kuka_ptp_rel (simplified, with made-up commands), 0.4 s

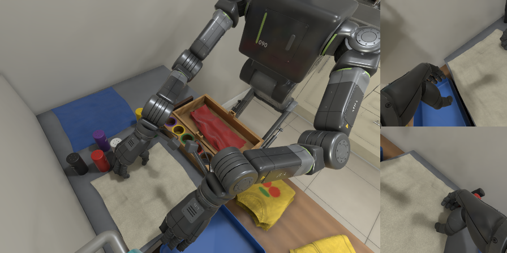R joints 58 0 -38 57 8 -71 37, 675 -53 15, 2 0 -100, 100 -7 2, 50, tips 15 15 124, 21 79 125, 4 79 125, -13 80 122, -28 82 110. L joints 64 19 -42 64 34 -70 23, 689 172 72, 1 -4 -100, -100 7 -2, 50, tips 15 -15 124, 21 -79 125, 4 -79 125, -13 -79 122, -27 -81 109. Torso joints 262. Base. Camera 782 243 608, -48 -40 -78, -71 70 8

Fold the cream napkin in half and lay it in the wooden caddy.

R: PTP_REL {A1 0.01, A2 -0.16, A3 -0.03, A4 -0.82, A5 -0.04, A6 0.67, A7 -0.02}
R: GRIP(49.4)
L: PTP_REL {A1 0.12, A2 -0.14, A3 -0.02, A4 -0.40, A5 0.04, A6 0.14, A7 -0.14}
L: GRIP(49.7)
